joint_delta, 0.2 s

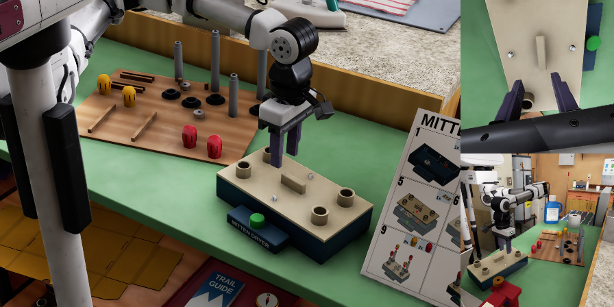R joints -16 102 90 118 80 85 1, 552 -296 112, 1 0 -100, -98 21 -1, 40. Torso joints 611. Base. Camera -363 -627 768, 75 36 -56, 45 -90 2

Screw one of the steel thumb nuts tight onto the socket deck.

R423509501508493494410500 B500500500
